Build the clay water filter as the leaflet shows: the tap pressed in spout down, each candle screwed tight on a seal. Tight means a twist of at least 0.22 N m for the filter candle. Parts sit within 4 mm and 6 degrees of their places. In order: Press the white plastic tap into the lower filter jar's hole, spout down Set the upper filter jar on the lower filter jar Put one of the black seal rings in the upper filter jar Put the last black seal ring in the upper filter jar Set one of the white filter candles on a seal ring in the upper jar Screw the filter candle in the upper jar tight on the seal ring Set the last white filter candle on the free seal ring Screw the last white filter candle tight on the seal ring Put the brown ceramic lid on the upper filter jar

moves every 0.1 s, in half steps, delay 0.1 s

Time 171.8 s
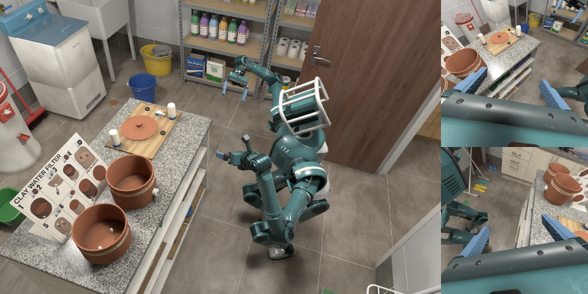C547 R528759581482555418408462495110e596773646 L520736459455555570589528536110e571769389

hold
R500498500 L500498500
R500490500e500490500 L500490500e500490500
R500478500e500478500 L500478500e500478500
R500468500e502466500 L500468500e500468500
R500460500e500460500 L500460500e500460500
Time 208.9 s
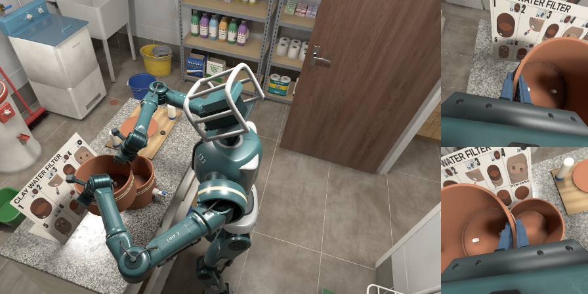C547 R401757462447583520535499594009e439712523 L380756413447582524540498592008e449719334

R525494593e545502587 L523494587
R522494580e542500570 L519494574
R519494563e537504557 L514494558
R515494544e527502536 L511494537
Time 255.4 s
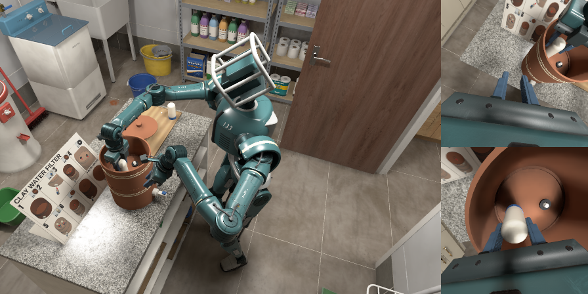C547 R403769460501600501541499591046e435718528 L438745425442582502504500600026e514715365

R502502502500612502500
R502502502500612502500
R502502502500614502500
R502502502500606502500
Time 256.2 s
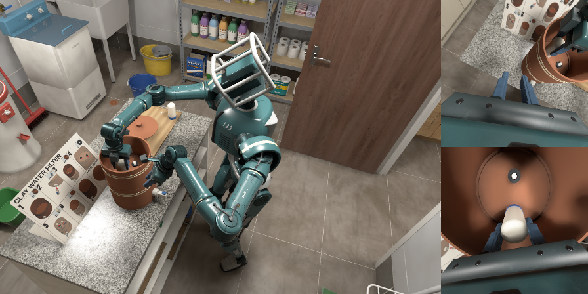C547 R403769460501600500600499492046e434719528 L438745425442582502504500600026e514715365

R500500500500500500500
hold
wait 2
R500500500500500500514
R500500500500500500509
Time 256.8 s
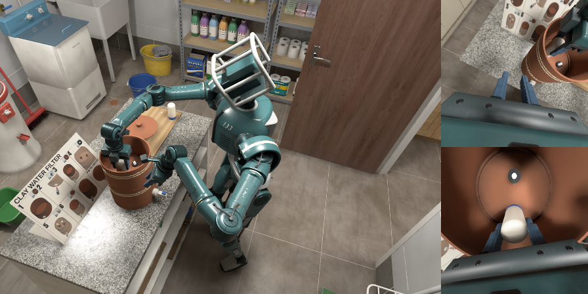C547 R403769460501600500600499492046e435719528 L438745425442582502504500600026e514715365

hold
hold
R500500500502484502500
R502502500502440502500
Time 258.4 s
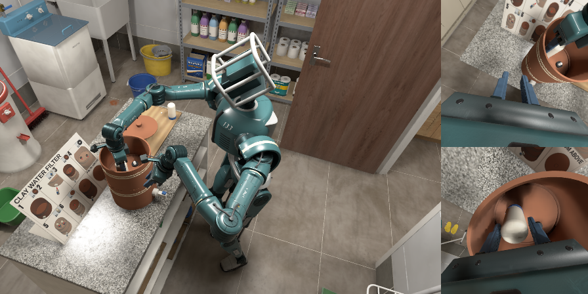C547 R403769460500600500442500582055e434718528 L438745425442582502504500600026e514715365

R498500500502388500500
R500500500502388500500
R500500500500388500500
R500500500500388500500
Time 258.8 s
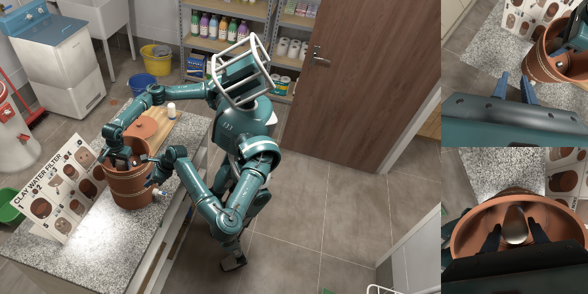C547 R403769460500600501401500512055e434718528 L438745425442582502504500600026e514715365

R500500500500386500500
R500500500502386500500
R500500500502388498500
R500500500500388498500
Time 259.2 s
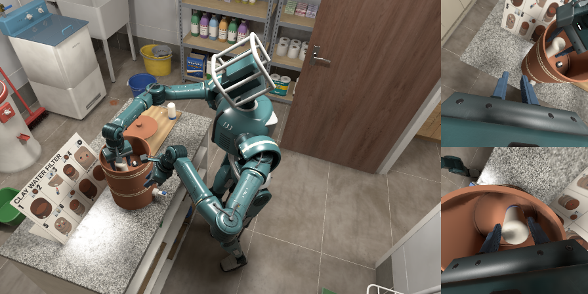C547 R403769460500600500424500435055e434718528 L438745425442582502504500600026e514715365

R500500500500388500500
R500500502500388500500
R500500500502388500500
R500498500502388500500
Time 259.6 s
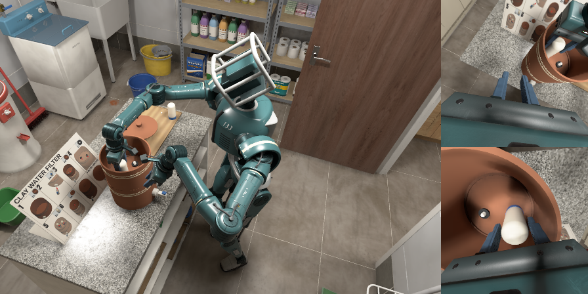C547 R403769460500600500497500400055e434718529 L438745425442582502504500600026e514715365

R500500500500396500500
R500500500500416498500
R500500500500444500500
R500500500500472500500
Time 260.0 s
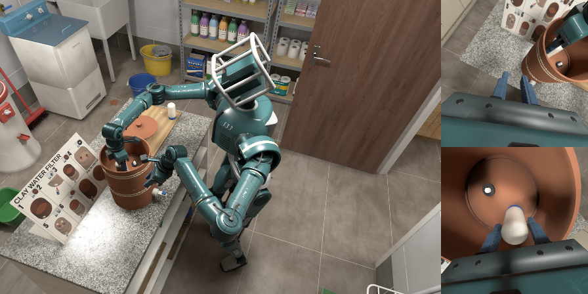C547 R403769461500600500566500424055e434718529 L438745425442582502504500600026e514715365

hold
hold
R500500498500502500481
hold
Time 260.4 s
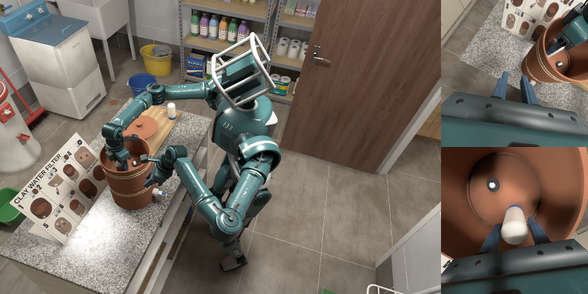C547 R403769461500600500575500433055e434718529 L438745425442582502504500600026e514715365

R500500500
hold
hold
hold
R500500500500516500500
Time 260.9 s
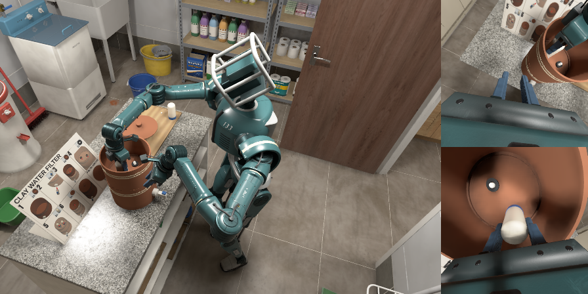C547 R403769460500600500574500433046e434718528 L438745425442582502504500600026e514715365

R500500500500558500500
R500500500500592500500
R500500500500606500500
R500500500500608500500
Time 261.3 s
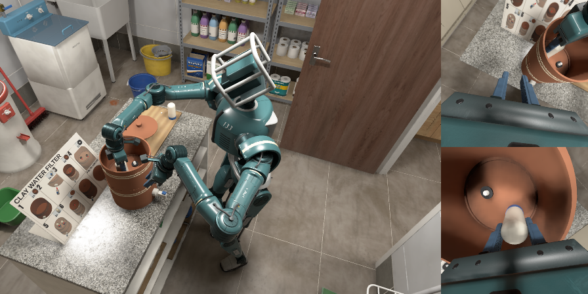C547 R403769460500600500544500410046e434718528 L438745425442582502504500600026e514715365

R500500500500610500500
R500500500500610502500
R500500500500608502500
R500500500500608502500
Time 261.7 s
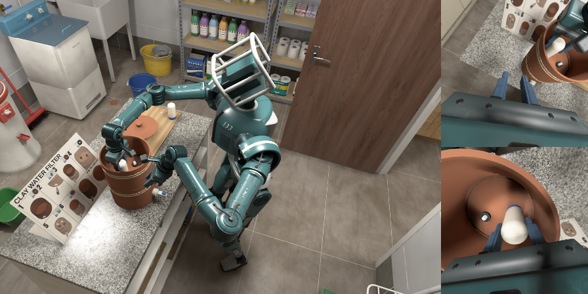C547 R403769460501600501466501406046e435718528 L438745425442582502504500600026e514715365

R500500502500608502500
R500500502500608502500
R502500502500610502500
R502500502500610502500
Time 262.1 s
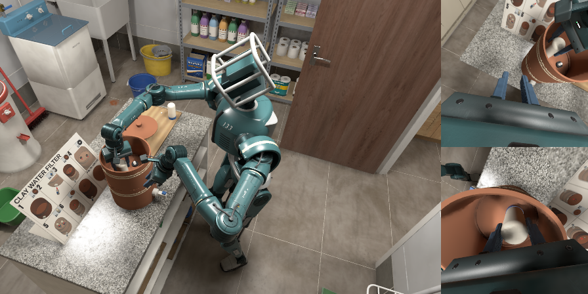C547 R403769460501600501409501459046e435718528 L438745425442582502504500600026e514715365

R502500502500608502500
R502500502500608502500
R502500502500608502500
R502500502500608502500
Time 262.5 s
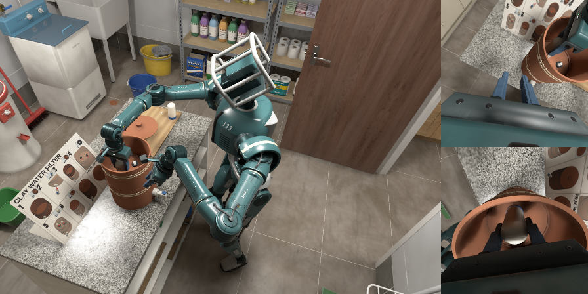C547 R403770460501600500407501538046e435718528 L438745425442582502504500600026e514715365

R502500502500608502500
R502500502502610502500
R502500502502610502500
R502500500502608502500
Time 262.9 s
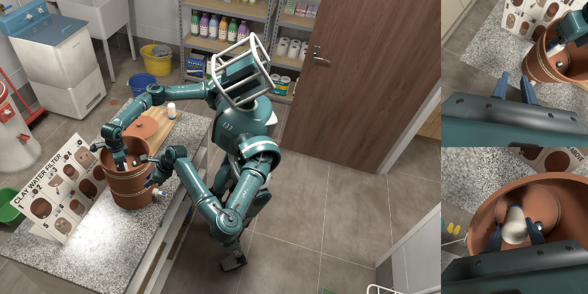C547 R403770460501600500463500593046e434718528 L438745425442582502504500600026e514715365

R502500500502608502500
R502500500502608502500
R502500500502608502500
R502500500502608502500
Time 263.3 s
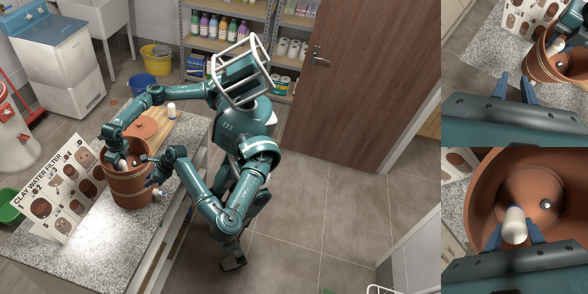C547 R403770460501600500542500591046e434719528 L438745425442582502504500600026e514715365

R502500500502608502500
R502500500502608500500
R502500500502610500500
R502500500502592500500
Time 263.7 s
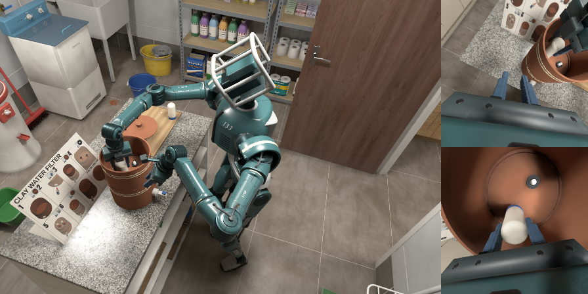C547 R403770460501600500594499533046e434719529 L438745425442582502504500600026e514715365

R502500500502550500500
R502500500502516500500
hold
hold
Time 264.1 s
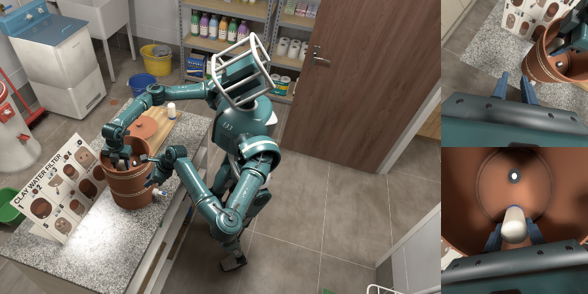C547 R403770460500600500600500491046e434719529 L438745425442582502504500600026e514715365

R502500500502500500515
R502500500502500500509
hold
hold
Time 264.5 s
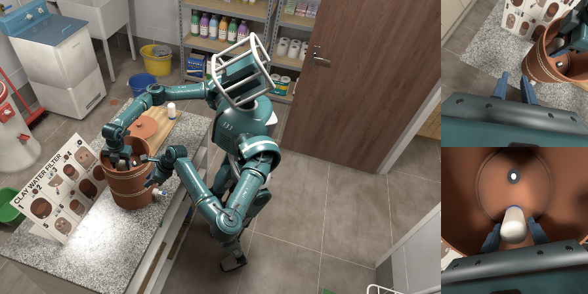C547 R403770460500600500600500491055e434719528 L438745425442582502504500600026e514715365

R498500500500482500500
R498500500500440500500
R500500500500404500500
R500500500500390500500
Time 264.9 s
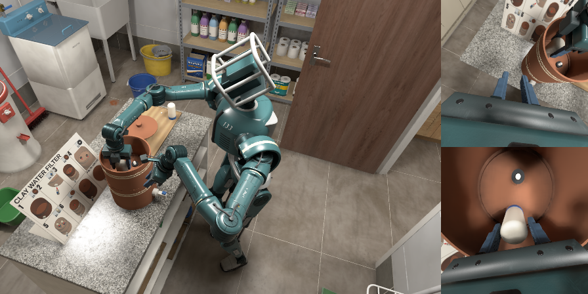C547 R403770460500600500599500510055e434719528 L438745425442582502504500600026e514715365

R500500500500388500500
R500500500502386500500
R500500500502386500500
R500500500500388500500
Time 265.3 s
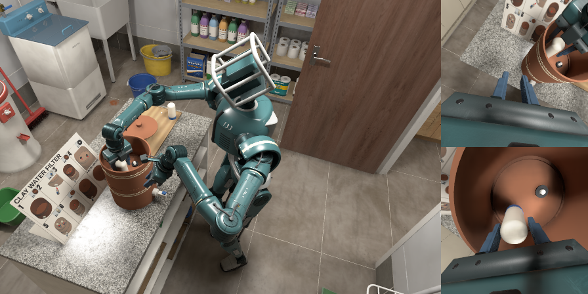C547 R403770460500600500560500580055e434719528 L438745425442582502504500600026e514715365

R500500500500388500500
R500500500502388500500
R500500500502388500500
R500500500500388500500
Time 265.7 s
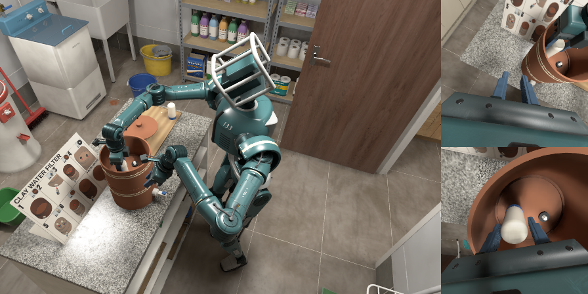C547 R403770460500600501481500598055e434718528 L438745425442582502504500600026e514715365

R500500500500388500500
R500500500500388500500
R500500500502388500500
R500500500502386500500
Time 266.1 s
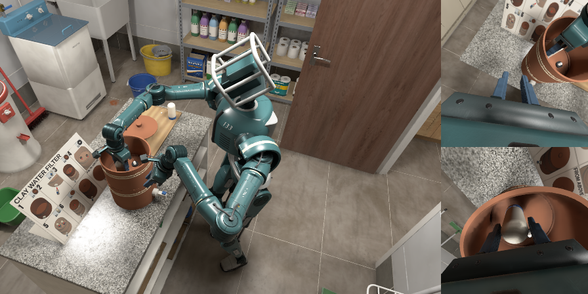C547 R403770460500600500415500552055e434718529 L438745425442582502504500600026e514715365

R500500500502386498500
R500498500500388498500
R500498500500388500500
R500500500500388500500
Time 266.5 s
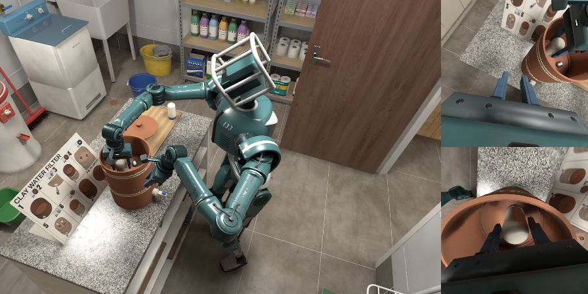C547 R403770460500600501404501471055e434718528 L438745425442582502504500600026e514715365

R500500500502388500500
R500500500500388500500
R500500500500386498500
R500500502502388498500
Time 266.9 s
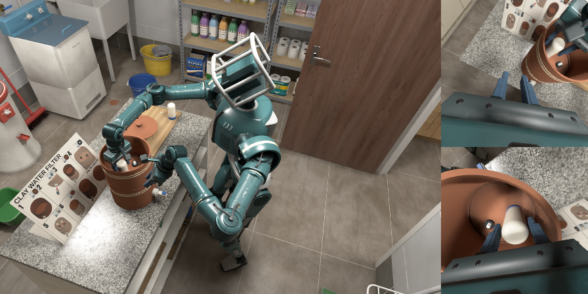C547 R403770460500600500457500410055e434718529 L438745425442582502504500600026e514715365

R500500500502388500500
R500500500500388500500
R500500500500396500500
R500500500500418500500
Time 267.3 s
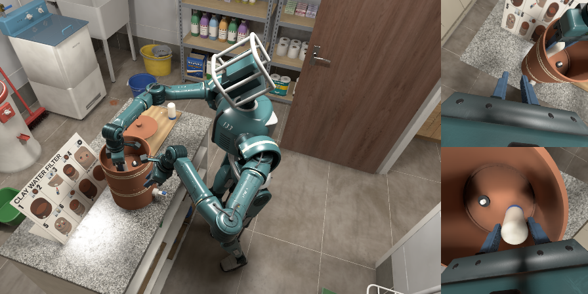C547 R403770460500600500537500407055e434718528 L438745425442582502504500600026e514715365

R500500500500444500500
R500500500500472500500
hold
hold
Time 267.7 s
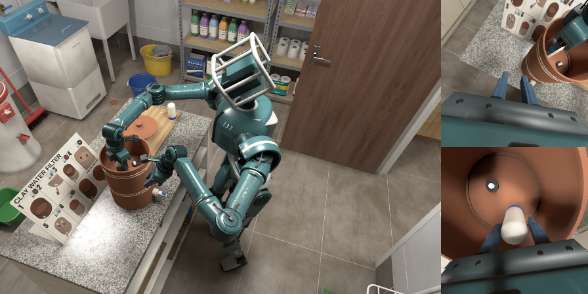C547 R403770461500600500574500432055e434718529 L438745425442582502504500600026e514715365

R500500500500500500481
hold
hold
hold
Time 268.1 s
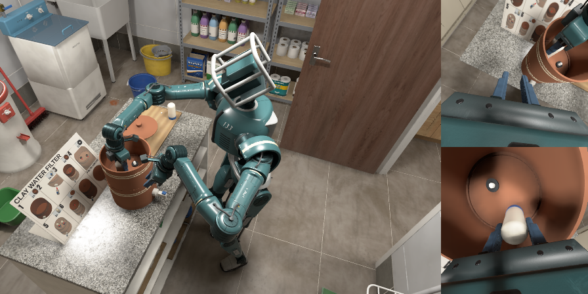C547 R403770461500600500574500433047e434718529 L438745425442582502504500600026e514715365

R500500498500518500500
R500500498500558500500
R500500500500592500500
R500500500500606500500
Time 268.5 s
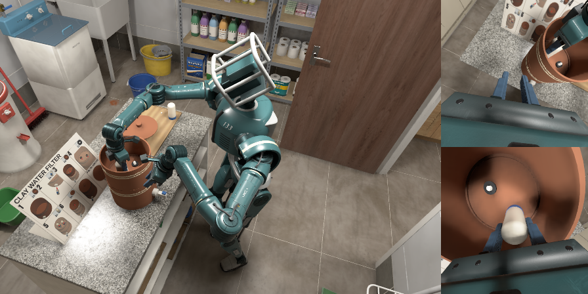C547 R403770461500600500560500420046e434718529 L438745425442582502504500600026e514715365

R500500500500608500500
R500500500500608500500
R500500500498608500500
R500500502498610502500
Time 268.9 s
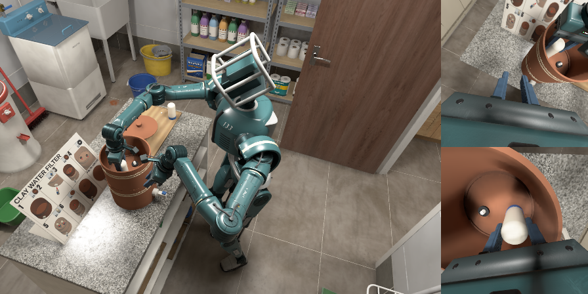C547 R403770460500600501486501401046e434718528 L438745425442582502504500600026e514715365

R500500502498610502500
R500500502498608502500
R500500502498608502500
R500500502498608502500
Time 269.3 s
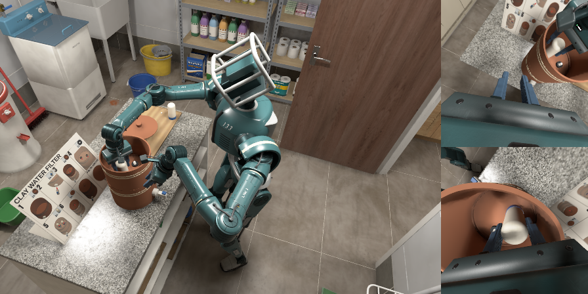C547 R403770460501600501419501442046e435718528 L438745425442582502504500600026e514715365

R500500502500608502500
R502500502500608502500
R502500502499610504500
R502500502499608504500
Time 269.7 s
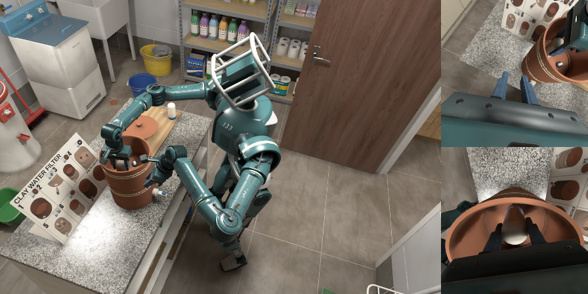C547 R403770460501600501402501518046e435718528 L438745425442582502504500600026e514715365

R502500502500608502500
R502500502500608502500
R502500502500608502500
R504500503502608502500
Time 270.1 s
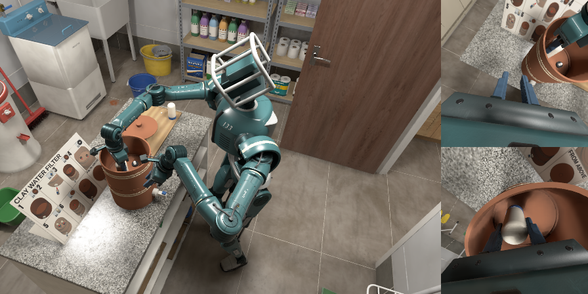C547 R402770460501600500445501583046e435718528 L438745425442582502504500600026e514715365

R504500501502608502500
R504500501502608502500
R504500501502608502500
R502500500502608502500
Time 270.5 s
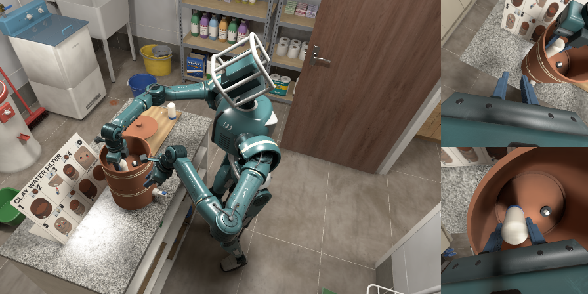C547 R402770460501600500522500598046e434719528 L438745425442582502504500600026e514715365

R502500498502608502500
R502500498502608502500
R502500498502608502500
R502500498502608502500
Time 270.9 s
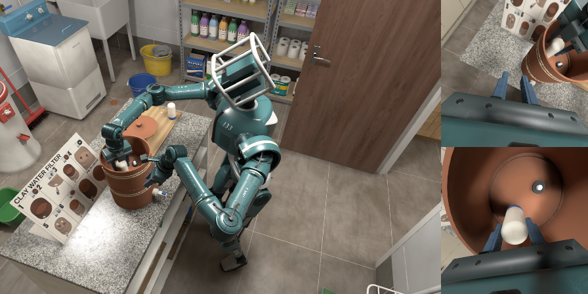C547 R403770461501600500585499552046e434719529 L438745425442582502504500600026e514715365

R502500498502592500500
R500500498502550500500
hold
hold
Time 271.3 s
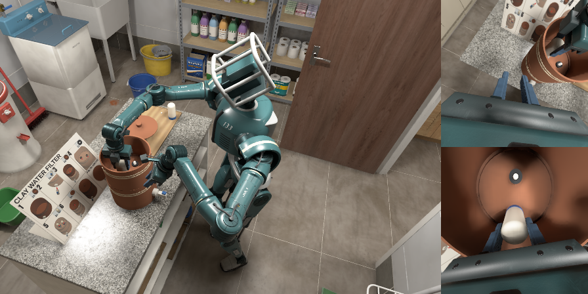C547 R403770461501600500600499493046e434719529 L438745425442582502504500600026e514715365

R500500500500500500500
hold
hold
hold
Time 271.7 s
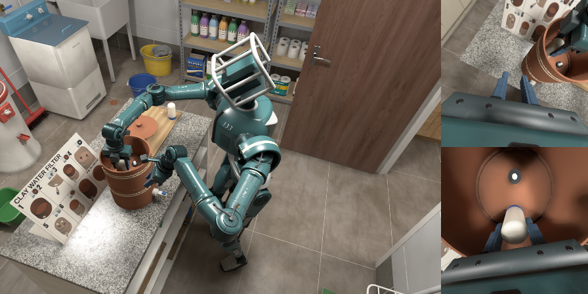C547 R403770461501600500600499492046e434719529 L438745425442582502504500600026e514715365

R500500498500500500514
R500500500500500500509
hold
R500500500
hold
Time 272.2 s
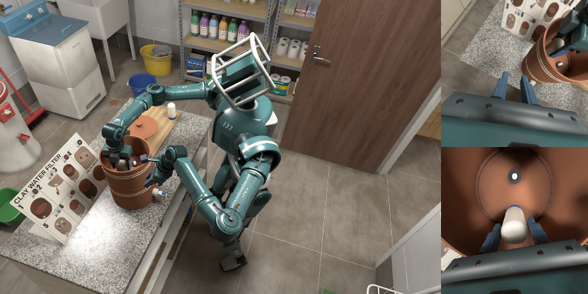C547 R403770461501600500600499492055e434719529 L438745425442582502504500600026e514715365

R500500500502470500500
R500500498502426500500
R500500498500396500500
R500500500500388500500
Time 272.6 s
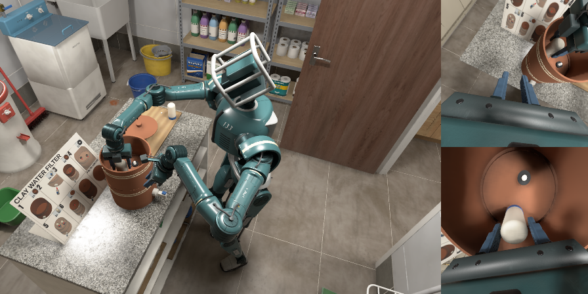C547 R403770460500600501596499527055e434719528 L438745425442582502504500600026e514715365

R500500502500388500500
R500500500500388500500
R500500500502388500500
R500500500502388500500
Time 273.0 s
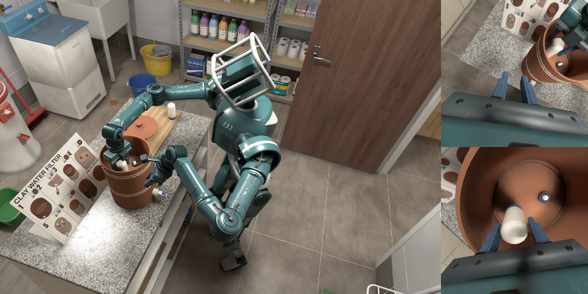C547 R403770460500600500545500590055e434719529 L438745425442582502504500600026e514715365

R500500500500386500500
R500500500500386500500
R500500500500388500500
R500500500502388500500
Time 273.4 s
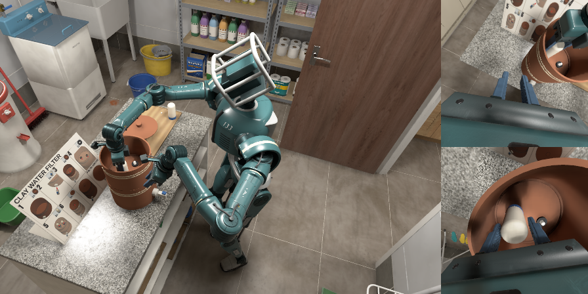C547 R403770461500600500463500593055e434718529 L438745425442582502504500600026e514715365

R500500500502388500500
R500500500500388500500
R498500500500388498500
R498500500500388498500
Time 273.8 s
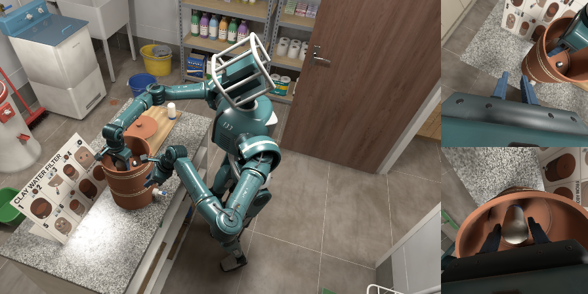C547 R403770460500600500407500536055e434718529 L438745425442582502504500600026e514715365

R500500500500388500500
R500500500500388500500
R500500500502388500500
R500500500502388500500
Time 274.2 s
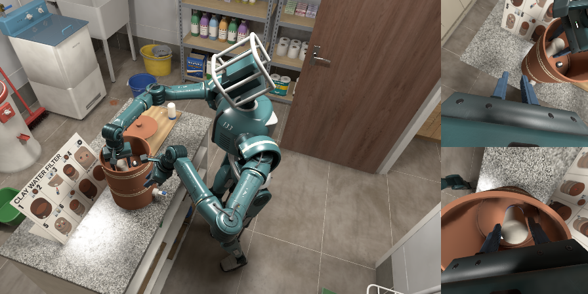C547 R403770460500600500411501455055e434718528 L438745425442582502504500600026e514715365

R500500500500386500500
R500500500500386500500
R500500500500388500500
R500500500502388498500
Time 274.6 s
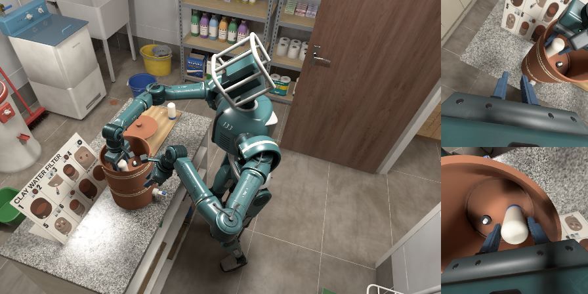C547 R403770460500600500474500403055e434718529 L438745425442582502504500600026e514715365

R500500500502388498500
R500500500500388500500
R500500500500402500500
R500500500500424500500
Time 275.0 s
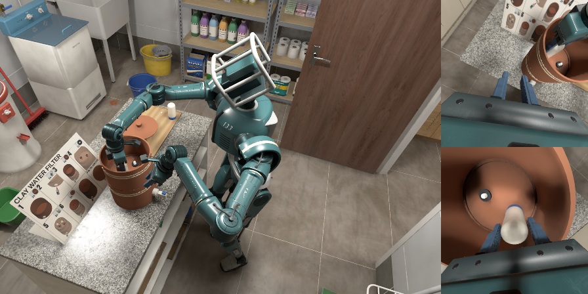C547 R403770461500600500553500415055e434718528 L438745425442582502504500600026e514715365

R500500500500454500500
R500500500500480500500
hold
R500500500500500500481
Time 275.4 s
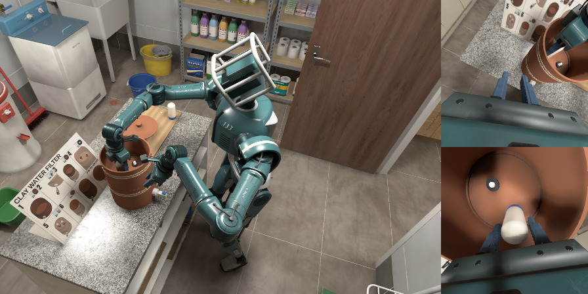C547 R403770460500600500575500434055e434718529 L438745425442582502504500600026e514715365

hold
hold
hold
hold
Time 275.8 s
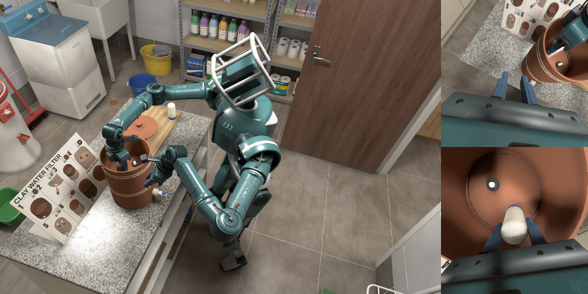C547 R403770460500600500575500434046e434718529 L438745425442582502504500600026e514715365

hold
R500500500500546500500
R500500500500590500500
R500500500500606500500
R500500500500608500500
